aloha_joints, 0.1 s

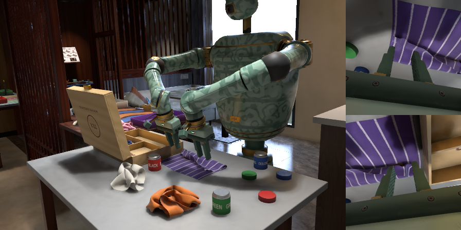R joints 93 15 -112 78 -100 88 -147, 457 -69 67, -28 1 -96, -1 -100 0, 32. L joints 93 21 -112 82 -103 88 -149, 462 109 67, -25 0 -97, -1 -100 0, 32. Torso joints 335. Base. Camera 1170 835 437, -61 -77 -21, -78 63 -5
[1.630, 0.366, -1.954, 1.435, -1.795, 1.538, -2.601, 0.29, 1.623, 0.256, -1.955, 1.359, -1.743, 1.540, -2.558, 0.29, 0.335, 0.000, 0.000, 0.000]

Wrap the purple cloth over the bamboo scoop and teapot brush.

[1.660, 0.395, -1.952, 1.501, -1.875, 1.466, -2.506, 0.32, 1.657, 0.283, -1.957, 1.432, -1.824, 1.462, -2.456, 0.32, 0.335, 0.000, 0.000, 0.000]
